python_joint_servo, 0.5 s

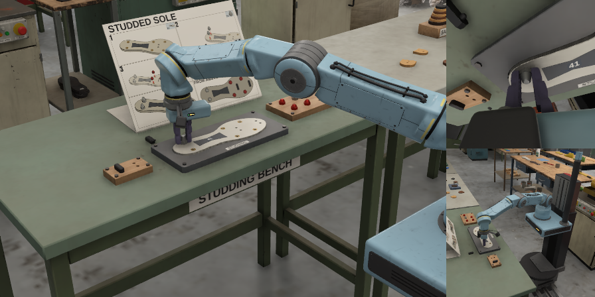R joints -27 69 -11 36 -16 91 11, 716 286 918, 0 0 -100, -31 -95 0, 16. Torso joints 528. Base. Camera -480 1065 1608, 71 -54 -45, -62 -79 -3
arm.servo_j([-0.465, 1.202, -0.197, 0.621, -0.279, 1.584, 0.192])
arm.gripper.move(0.016)
torso.move(0.528)
base.move(0.000, 0.000, 0.000)

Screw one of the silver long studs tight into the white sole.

arm.servo_j([-0.496, 1.227, -0.377, 0.590, -0.124, 1.627, 1.165])
arm.gripper.move(0.000)
